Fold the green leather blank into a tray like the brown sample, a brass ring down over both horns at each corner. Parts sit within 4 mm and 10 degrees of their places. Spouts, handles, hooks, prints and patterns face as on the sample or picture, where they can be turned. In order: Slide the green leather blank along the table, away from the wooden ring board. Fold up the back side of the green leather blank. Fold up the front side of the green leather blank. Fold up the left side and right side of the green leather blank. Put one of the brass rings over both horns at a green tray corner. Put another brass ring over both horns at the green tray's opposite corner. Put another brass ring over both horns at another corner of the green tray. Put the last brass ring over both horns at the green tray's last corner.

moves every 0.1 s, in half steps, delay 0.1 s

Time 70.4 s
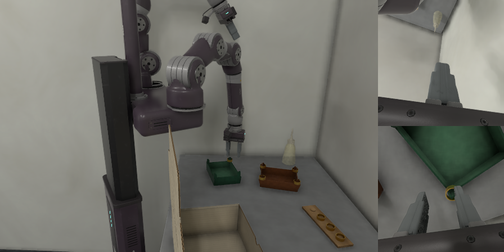C520 R556650541500600501408500540042e543526523 L553515563551586506488500599000e455459551

R566488397500536498500
R564492400500536498500
R562494398500536500500
R564496398500538500500
R566498397500538498500
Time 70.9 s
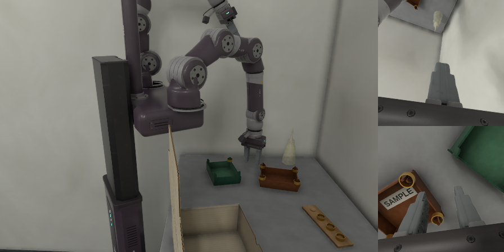C520 R571648518501600501423500564042e558523504 L553515562551586506488500599000e454459551

R566500397498538498500
R566500397498536498500
R566500399500536498500
R564504400500534498500
R564508400498532498500
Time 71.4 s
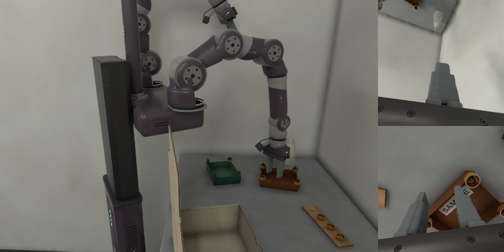C520 R590649490502600502451500587042e568525483 L553515562551586506488500599000e454459551

R561514402498530498500
R559518408498528498500
R558522412498526498500
R556526415498524498500
R552530415500522498500
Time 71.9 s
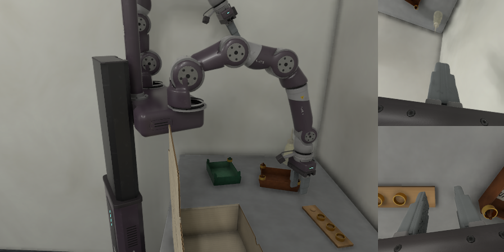C520 R605653469502600500471500596042e572535466 L553515562551586506488500599000e454459551

R551530417500518496500
R542524432498514496500
R530518450498512498500
R517510474
hold
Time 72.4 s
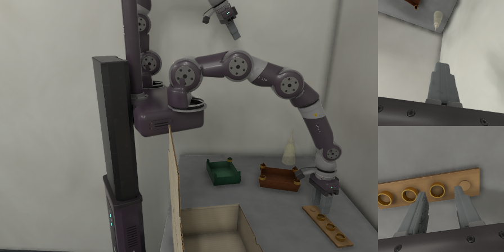C520 R616660452503600500485500599042e573547456 L553515562551586506488500599000e454459551

hold
hold
hold
hold
R498506500
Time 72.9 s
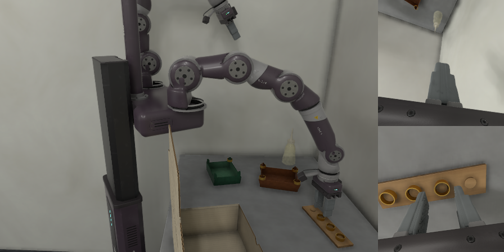C520 R616660452503600500485501599042e573547456 L553515562551586506488500599000e454459551

R498518502
R496528502
R496532502
R496524502
R498512502
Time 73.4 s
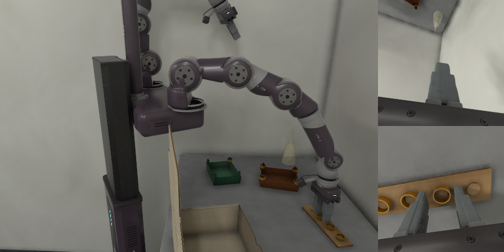C520 R616667452503600500485501599042e572554456 L553515562551586506488500599000e454459551

hold
R498500500
R498498500500500500460
R498498500500500500460
R498498500500500498473
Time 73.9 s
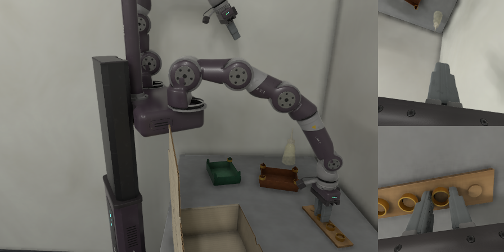C520 R616668452503600500485501599027e572555456 L553515562551586506488500599000e454459551

hold
R496498500500500500500
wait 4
R498498502
hold
R496498502
hold
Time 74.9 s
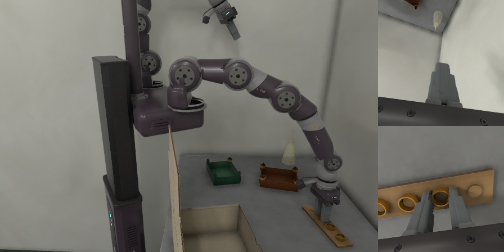C520 R616668452504600500485501599027e572555457 L553515562551586506488500599000e454459551

hold
hold
R498490500
R498480500
R498464500
R493452505
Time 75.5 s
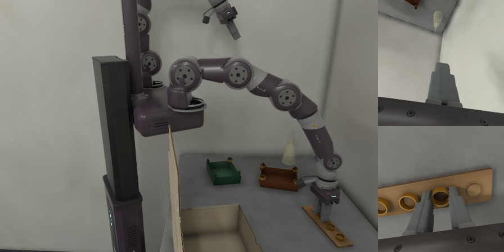C520 R616665452504600500485501599027e572551456 L553515562551586506488500599000e454459551

R463444525500494500500
R431444547500490500500
R413448561500486502500e498406536 Le500500500
R407456566500484502500
R403468566500482502500
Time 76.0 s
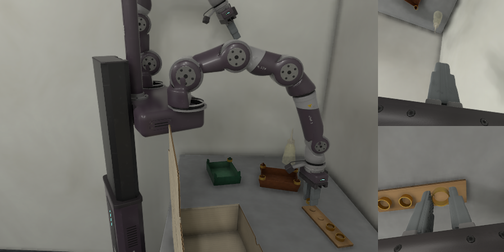C520 R600651463505600500476501597027e572529463 L553515562551586506488500599000e454459551

R401478566500480502500
R401488566500478502500
R401494566500476502500
R401498568500472502500
R399498568500470500500
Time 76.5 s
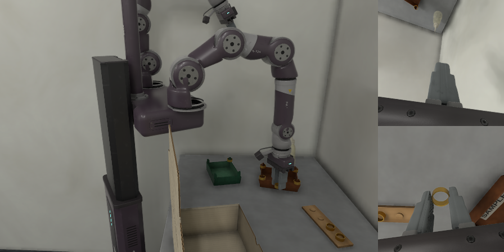C520 R578648478504600501459501591027e567521478 L553515562551586506488500599000e455459551

R399500568500466500500
R401502568502464502500e474504584 Le500502500
R407502564502462502500
R412502559502460502500
R418504556502460500500
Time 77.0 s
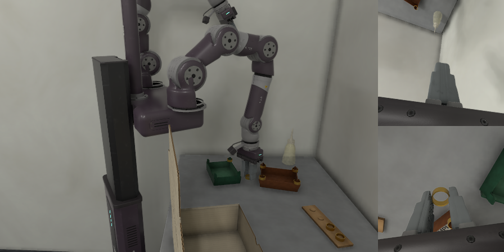C520 R554648495504600501433502574027e558521499 L553515562551586506488500599000e455459551

R422504552502460500500
R427504549500460502500
R429504547500460502500
R431506547502460502500
R435506544502460502500
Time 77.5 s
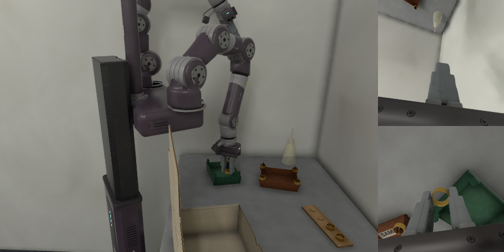C520 R535649508503600502412502547027e542524519 L553515562551586506488500599000e455459551

R446506537500466502500
R461504525500476500500
R479502513502488500500
hold
R498500500500498502500
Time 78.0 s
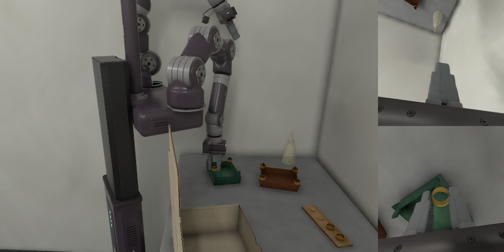C520 R524650515502600503404501527027e532525526 L553515563551586506488500599000e455459551

hold
R500500500500500500500
hold
R500506498
R502512498
